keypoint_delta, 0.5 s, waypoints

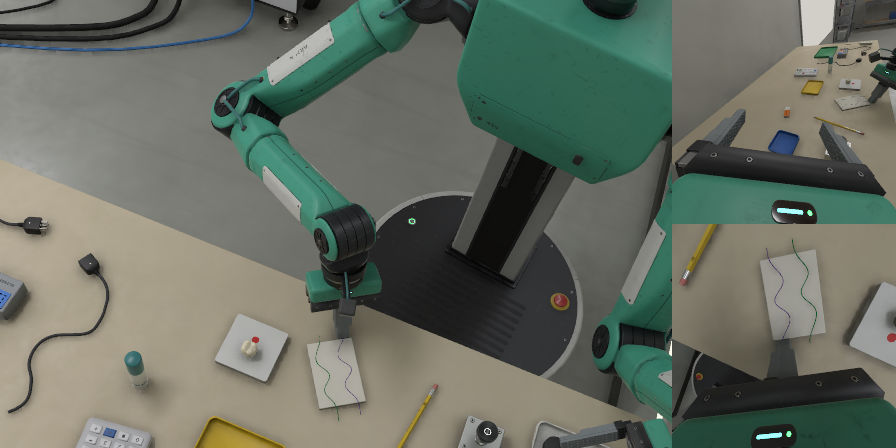R 119 1226 559, 7 95 -31, -98 0 -21, 0. L 405 1023 268, -95 29 -14, -3 35 94, 110. Camera 2040, 8 85 53, 100 -9 0

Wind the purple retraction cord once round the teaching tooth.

R502471497500501500500501500 L500500500501500500501500500
